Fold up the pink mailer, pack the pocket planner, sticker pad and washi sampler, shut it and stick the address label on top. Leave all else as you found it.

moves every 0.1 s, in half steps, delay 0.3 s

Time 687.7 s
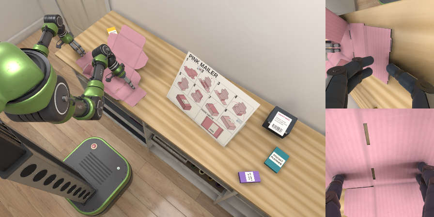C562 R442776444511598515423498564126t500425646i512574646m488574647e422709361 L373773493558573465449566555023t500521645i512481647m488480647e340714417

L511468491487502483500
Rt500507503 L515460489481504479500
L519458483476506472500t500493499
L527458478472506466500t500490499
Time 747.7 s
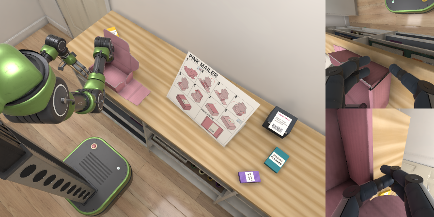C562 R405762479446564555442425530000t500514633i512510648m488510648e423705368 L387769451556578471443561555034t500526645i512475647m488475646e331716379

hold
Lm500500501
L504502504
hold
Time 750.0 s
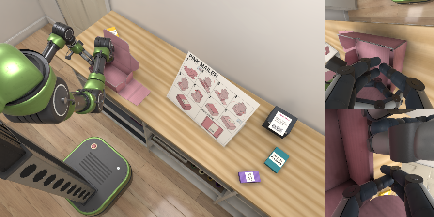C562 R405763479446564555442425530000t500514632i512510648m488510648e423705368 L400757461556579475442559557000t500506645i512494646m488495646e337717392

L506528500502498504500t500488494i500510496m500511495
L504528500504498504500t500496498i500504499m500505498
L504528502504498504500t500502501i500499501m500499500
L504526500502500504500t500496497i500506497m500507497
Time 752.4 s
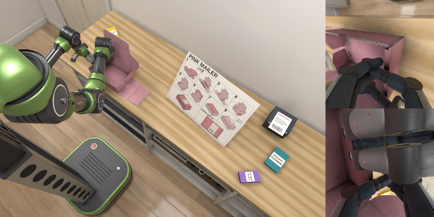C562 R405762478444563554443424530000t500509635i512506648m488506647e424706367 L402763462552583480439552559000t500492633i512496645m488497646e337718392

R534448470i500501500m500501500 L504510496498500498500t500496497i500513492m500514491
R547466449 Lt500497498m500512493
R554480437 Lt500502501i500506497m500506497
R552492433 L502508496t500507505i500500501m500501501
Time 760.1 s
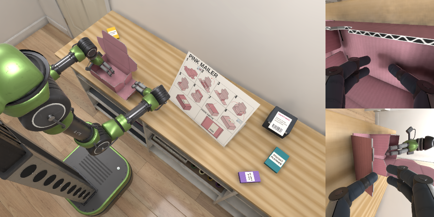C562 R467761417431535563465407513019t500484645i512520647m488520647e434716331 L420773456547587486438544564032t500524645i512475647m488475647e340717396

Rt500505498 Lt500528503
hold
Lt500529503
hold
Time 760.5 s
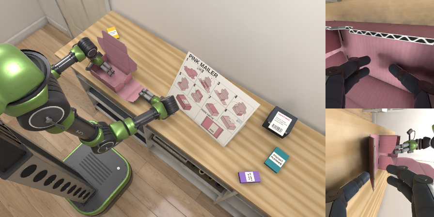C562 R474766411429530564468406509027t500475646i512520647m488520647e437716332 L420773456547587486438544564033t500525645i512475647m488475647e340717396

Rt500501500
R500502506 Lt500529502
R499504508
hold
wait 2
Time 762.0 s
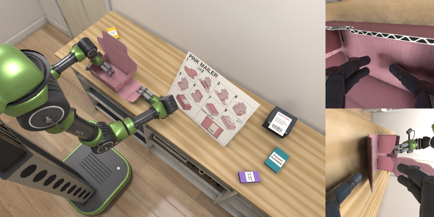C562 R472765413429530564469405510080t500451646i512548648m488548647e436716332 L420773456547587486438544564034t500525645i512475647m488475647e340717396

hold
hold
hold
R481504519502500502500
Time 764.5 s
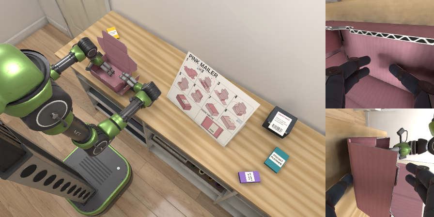C562 R451758428428526564472404507093t500444645i512554647m488554647e429717330 L420773456547587486438544564034t500525645i512475647m488475647e340717396

Rt500490502i500512501m500512501
Rt500485500i500516500m500512500
Rt500490500i500513499m500512499
Rt500493499m500509499
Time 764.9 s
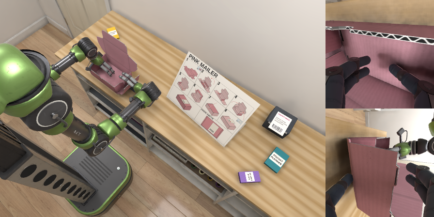C562 R451758428428526564472404507102t500439646i512558647m488558647e429717330 L420773456547587486438544564034t500525645i512475647m488475647e340717396

hold
Rt500498500m500502500
hold
Ri500499500m500499500
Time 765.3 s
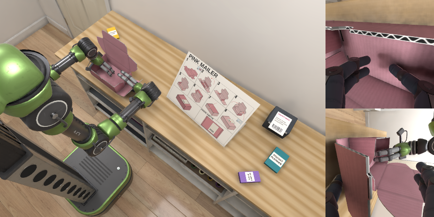C562 R451758428428526564472404507126t500425645i512574647m488574647e429717330 L420773456547587486438544564034t500525645i512475647m488475647e340717396

R498496506t500501500i500490500m500490500
R493488508i500488500m500488500
R487480509i500489500m500489500
R483476509t500505502i500501500m500502500
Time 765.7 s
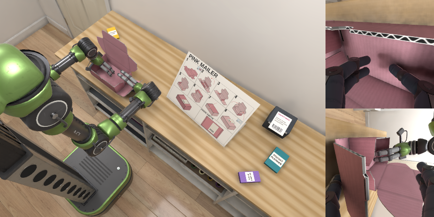C562 R451758428428526564472404507126t500423645i512571647m488571647e429717330 L420773456547587486438544564034t500525645i512475647m488475647e340717396

R481476509502498502500t500508503i500502501m500503501
R481478509504498504500t500510503i500499501m500499501
R481482509505498508500t500510502
R479486511507498510500
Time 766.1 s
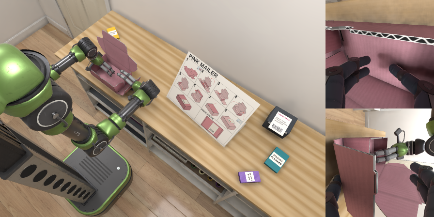C562 R448754429428525564472404506122t500426646i512564647m488566648e428717329 L420773456547587486438544564034t500525645i512475647m488475647e340717396

R481492513509498511500
R483496515511498513500i500499500
R487498515511498513500t500504501i500499500m500499500
R489500513509498513500t500504501i500498500m500498500
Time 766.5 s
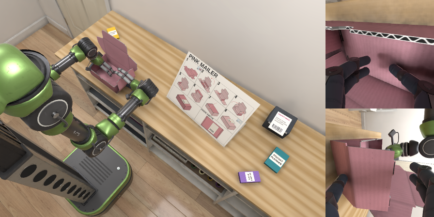C562 R445752430426519565477403502112t500432647i512561648m488562648e428717329 L420773456547587486438544564034t500525645i512475647m488475647e340717396

R491500511507498510500t500505501i500497500m500498500
Rt500506501i500497500m500497500
Rt500507501i500496500m500496500
Rt500508501i500496500m500496500
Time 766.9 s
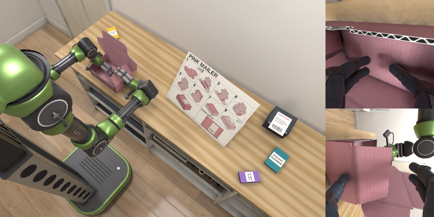C562 R444751432424511565483402497108t500435647i512559648m488560648e428717330 L420773456547587486438544564034t500525645i512475647m488475647e340717396

Rt500508501i500495500m500495500
Rt500509501i500494500m500494500
Rt500510500i500494500m500494500
Rt500511500i500493500m500493500
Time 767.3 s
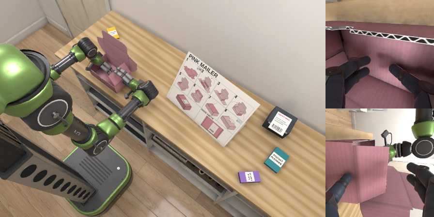C562 R443751432424510564483401496099t500439647i512555648m488556648e428717330 L420773456547587486438544564034t500525645i512475647m488475647e340717396

R498504506t500512500i500493500m500493500
R498508506t500513499i500491499m500491499
R497514508t500515499i500490499m500490499
R497522508t500517498i500489498m500489498
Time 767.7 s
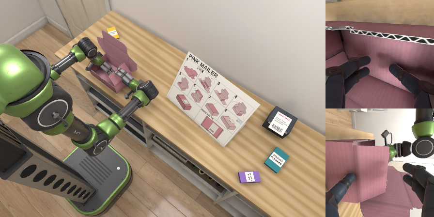C562 R444751432424511565483401496084t500447647i512547648m488548648e428717330 L420773456547587486438544564034t500525645i512475647m488475647e340717396

R497530508t500519497i500487498m500487498
R493538510498500500500t500521497i500485498m500485498
R491538511494500494500t500521496i500485498m500485498
R487536515489502487500t500519496i500485498m500485498
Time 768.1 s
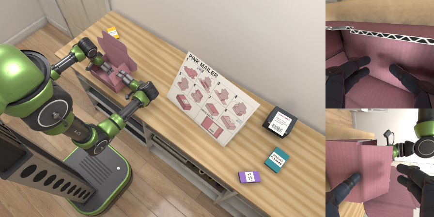C562 R444754432424511565483402497057t500460645i512534646m488535646e429717330 L420773456547587486437544564034t500526645i512475647m488475647e340717396

R481530517481504479500t500517496i500486497m500486497
R479522519476504472500t500514497i500487497m500487497
R475516520470506466500t500512498i500489498m500489498
R473514522467506460500t500510498i500490498m500491498 Lt500527502
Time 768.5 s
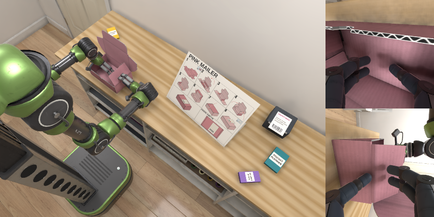C562 R444761433427521565475403504014t500484640i512515643m488516643e429717331 L420773456547587486437544564034t500526645i512475647m488475647e340717396

R473516522467508458500t500505500i500491498m500496500 Lt500526502
R477520523467508458500t500498503i500494499m500500501 Lt500523502
R479524523468506462500t500493505i500498500m500503502 Lt500521502
R477528523468506464500t500488506i500500501m500505502
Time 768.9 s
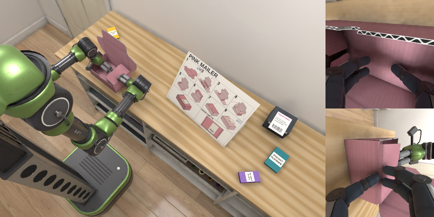C562 R442762434437547561456413521003t500492638i512514644m488510643e427717330 L420772456547587487437543565039t500530646i512475647m488475647e341717396

R476530525470506464500t500487506i500501501m500505502 Lt500519503
R479530523472506464500 Lt500518503
R483530519476506462500 Lt500517503
R485530513483506459500
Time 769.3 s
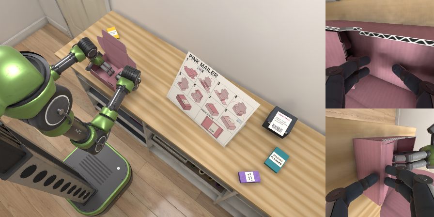C562 R441764435449566555442426535018t500483642i512520646m488517645e426717332 L420772456547587487437543565039t500530646i512475647m488475647e341717396

R487532511487506459500 Lt500518503
R489536509490506461500 Lt500517503
R492538507490508465500
R494542506492508467500 Lt500516503
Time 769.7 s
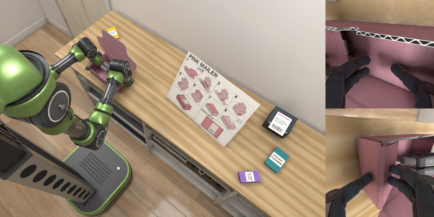C562 R439765437466580549430444544028t500479643i512526647m488521646e425716335 L420773457547587487437543565037t500529646i512475647m488475647e341717396

R498544502490508469500 Lt500516503
R500538504492506471500t500503500 Lt500516503
R504522500496504476500t500504500i500496500 Lt500516503
R508518497497504482500t500506499m500498499
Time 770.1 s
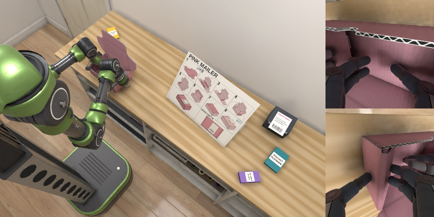C562 R439770437485587546423460550025t500477644i512521646m488519646e424717335 L419773457547587487437543565035t500527646i512475647m488475647e340717396

R510518495t500507498i500496499m500496499
R512518495499502492500i500495499m500496499
R512518495498502494500t500505499i500493499m500495499
R512516495496502494500t500504500i500494499m500494499
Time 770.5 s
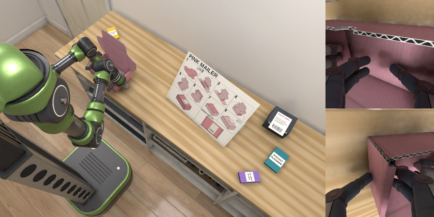C562 R440773436494589545421469552018t500482643i512519646m488517645e423717335 L419773457547587487437543565035t500526646i512475647m488475647e340717396

R510512495t500504500i500491498m500494499
R508508497t500505499i500491497m500493498
Rt500505498i500491497m500492498
Rt500505498i500491497m500492498
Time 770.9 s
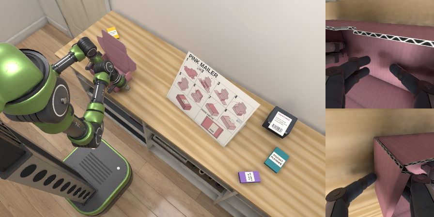C562 R441774435497590544420472553009t500487642i512513646m488513645e423717335 L419773457547587487437543565034t500526646i512475647m488475647e340717396

Rt500505499i500490497m500491498
Rt500506498i500489496m500491497
R504502500t500507497i500488496m500489496 L504502500500500500500
Rt500508497i500487496m500488496
Ri500486495m500487495 Lt500516502
R504502498500500500500t500509496
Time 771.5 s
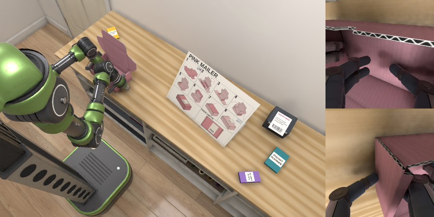C562 R441774435498590544420472553005t500490642i512512646m488512645e423717335 L419773457547587487437544565034t500526646i512475647m488475647e340717396

R502502498t500510495i500486494m500487494
R502502496t500511495i500485494m500486494 L498512500t500512501
R505504492t500512494i500484493m500485494 L496528496494500498500t500510501
R505506490500500498500t500513494i500483493 L496540494492502495500
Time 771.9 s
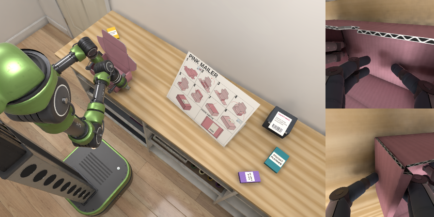C562 R442774436497590544420472553004t500490642i512512646m488511645e423717335 L420772457547588487437543565038t500530647i512475647m488475647e341717396

R505506490m500484493 L499540492t500510501
Rt500514493i500482492 L499536488492502497500t500511502
Rt500515493m500483492
Lt500515503
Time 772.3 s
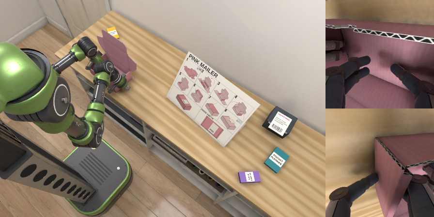C562 R441774436498590544420472553003t500491642i512511646m488511646e423716334 L419773458548587487438544565033t500525645i512475647m488475647e340717396

Rt500516492i500480491m500481492 L503530484
Lt500516504
Lt500517505
Rt500515493i500481492m500482492 Lt500512505i500503500m500503500
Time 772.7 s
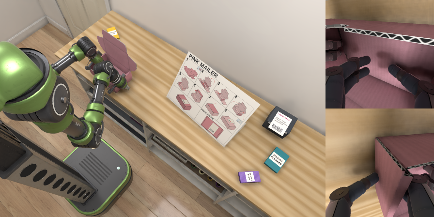C562 R442775435498590544420472553003t500491642i512511646m488511646e423717334 L419774458548587486438545565032t500524643i512475647m488475647e340717396

Rt500511495i500484493m500485493 L503524486t500502503i500505500m500506500
Rt500508497i500487495m500488495 L503518486t500499502i500505500
Rt500506497i500488495m500489495 L503504488t500499502i500505500m500506500
Rt500505498i500490496m500491496 L503482492t500500503i500505500m500506500
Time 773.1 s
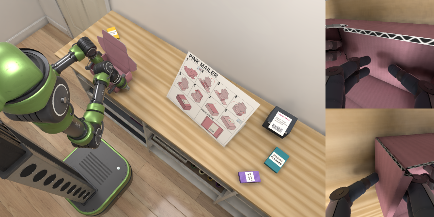C562 R442774435498590544420472553003t500490642i512511646m488511646e423717334 L419774458548587486438545565024t500519643i512478647m488478647e341717396

L516462497486502495500t500500502i500505500m500506500
Rt500504499i500491497m500492497 L534444504474506492500t500497501i500506500m500506500
L554428499467508482500t500495500i500506500m500506500
Rt500504499i500492497 L569420484464510474500t500495500i500506500m500506500
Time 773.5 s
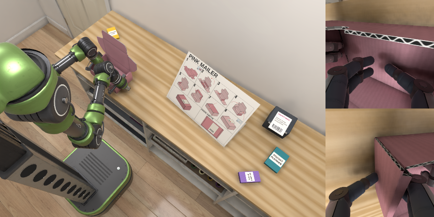C562 R442775435498590544420472553004t500490642i512511646m488511646e423717333 L420773456548586483439547563017t500517646i512483647m488484647e341717396

Rm500493497 L582420467466508466500t500495500i500506500m500506500
Rt500503499 L591426454466508464500t500495500i500506500m500506500
L594444448472506466500t500495500i500506500m500505500
L594466446476506472500t500495500
